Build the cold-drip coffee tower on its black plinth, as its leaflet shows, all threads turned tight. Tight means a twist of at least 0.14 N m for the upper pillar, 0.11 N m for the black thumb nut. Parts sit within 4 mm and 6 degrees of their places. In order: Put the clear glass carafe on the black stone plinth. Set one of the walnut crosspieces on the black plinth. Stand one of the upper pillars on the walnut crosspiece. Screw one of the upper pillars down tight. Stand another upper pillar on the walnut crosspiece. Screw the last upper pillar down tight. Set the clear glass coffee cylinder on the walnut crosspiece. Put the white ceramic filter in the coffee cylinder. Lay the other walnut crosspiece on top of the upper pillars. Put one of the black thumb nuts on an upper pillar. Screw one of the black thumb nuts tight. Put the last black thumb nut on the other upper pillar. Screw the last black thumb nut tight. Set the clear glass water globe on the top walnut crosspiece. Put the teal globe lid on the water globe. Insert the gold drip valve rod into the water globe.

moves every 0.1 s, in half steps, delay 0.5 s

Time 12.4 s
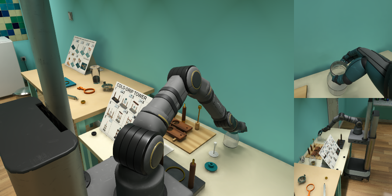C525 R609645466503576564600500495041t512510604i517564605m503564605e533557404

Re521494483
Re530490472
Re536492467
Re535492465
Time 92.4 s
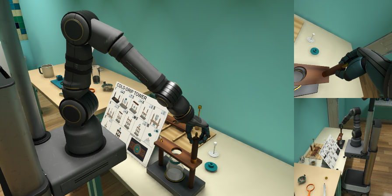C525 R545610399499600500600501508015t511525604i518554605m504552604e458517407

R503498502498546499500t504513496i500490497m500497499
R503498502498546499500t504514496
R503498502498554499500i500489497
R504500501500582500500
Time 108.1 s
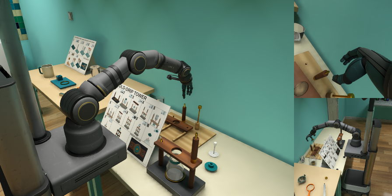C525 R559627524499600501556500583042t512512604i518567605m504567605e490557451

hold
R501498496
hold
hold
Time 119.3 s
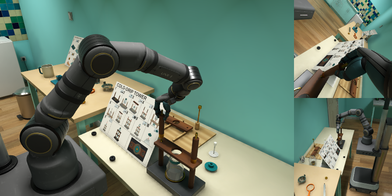C525 R518605430497600500433498574015t513524604i518553605m504551604e474531378

R504508501
R502510501
R502512501
R500514500
R500512500
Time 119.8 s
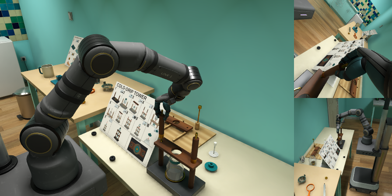C525 R518605430498600500433498574015t512524604i517553605m504551605e474531378

R500510500
R500508500
R500508500
R500508500
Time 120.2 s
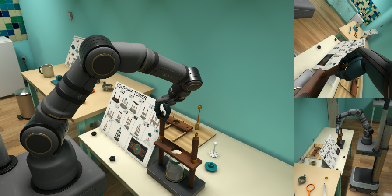C525 R518606430498600499433499574015t512524604i517553605m504551605e475531379

R500508500
hold
R502498501
hold
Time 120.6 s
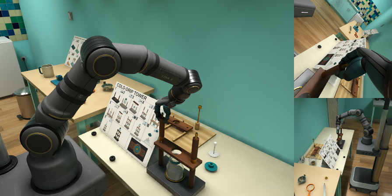C525 R518608430498600499433499574015t512524604i517553605m504551605e475532379

hold
hold
hold
hold
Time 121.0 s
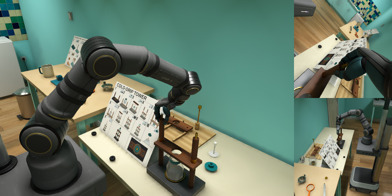C525 R518609430498600499433499574015t513524604i517553605m504551605e476532379

R503498502500546500500
R504498501500592500500
R504498501500628500500
R503498499500642500500
R503500499500646500500
R503500499501644498500
R503498499501624498500
R504500498501604498500
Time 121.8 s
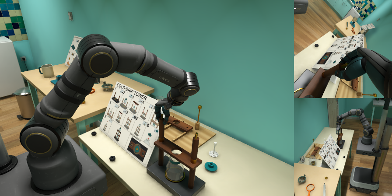C525 R518609430498600500448499585015t513524604i517553605m504551605e472529378

R504500498500586500500
R504500498500578500500
R503500499500566500500
R503498499501556498500
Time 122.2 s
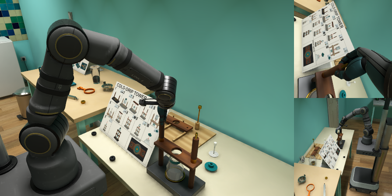C525 R518609430498600501524500597015t513524604i517552605m504550605e456520376

R502500501501550498500
R502500501501548498500
R502500501501548498500
R503500499501550498500
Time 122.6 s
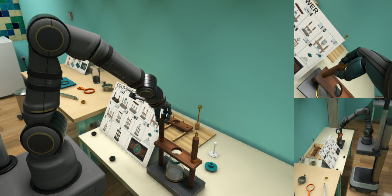C525 R518609429499600501571500570015t512524604i517553605m504550605e446517377

R503500499500570500500e498504525
R504498498500594500500
R504498501499618497500
R504498498499634497500
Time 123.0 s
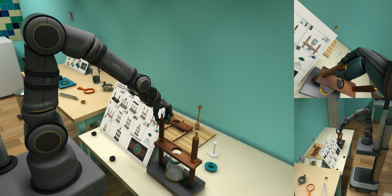C525 R518609429500600501589500546015t512524604i517553605m504551605e443517379

R503498499499642497500
R503500499499646497500
R500500500498648499500
R500500500500648500500
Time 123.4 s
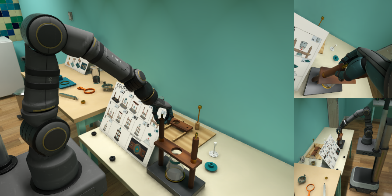C525 R518609429499600502599500512015t511524604i517553605m504551605e443517382

R499500502500646500500
R501500503502646501500t506516495i500492497
R501500503501646503500
R501500503501646503500
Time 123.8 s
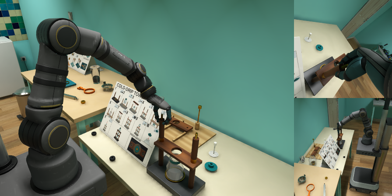C525 R518609429502600501580499440015t510523604i517551605m504551605e448522394

R502500501501616503500
R502500501502572501500t505513496i499489496
hold
hold
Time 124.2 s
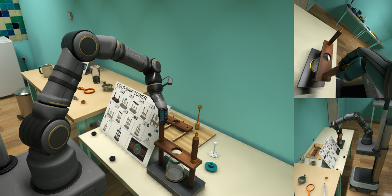C525 R518609429503600499521499402015t510523604i517551605m504551605e457532408

hold
hold
Rt503509498i500492498m500497499
R503500499503498502500t501503500i500498500m500499500
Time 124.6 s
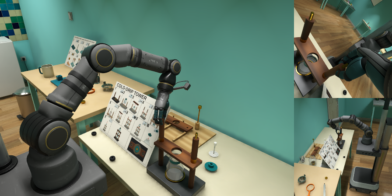C525 R518609429502600497446498416015t511525604i518553605m504552605e466542412

R503500499503496502500t500499500i500501500m500501500
R503500499502488501500t500499500i500501500m500502500
R503500499502450501500t500498500i500502500m500502500
R501500498503406502500t500498500i500502500m500502500
R501500498503372502500t500495500i500505500m500507500
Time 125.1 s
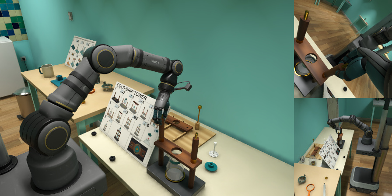C525 R518609429502600497442499419015t512525604i518553605m504552605e467542412

R501498498502356504500t501496500m500507500
R501498498502352504500m500505500
R501498498501350503500
R501500498502350501500
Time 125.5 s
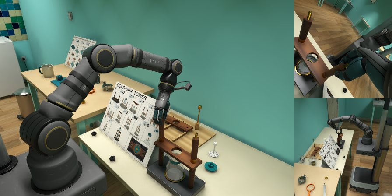C525 R518609429502600498445499416019t512523604i518555606m503554605e466541412

R500500500500350500500
R499500502501352498500
R499500502501356498500
R499500502503372499500
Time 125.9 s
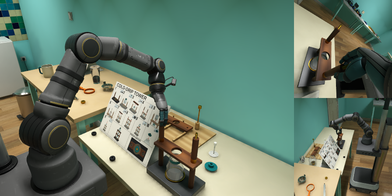C525 R518609429500600501521501402029t512519604i518560606m503561605e456531407

R500500500503392499500
R500500500503408499500
R502500501501420498500
R502498501501430498500
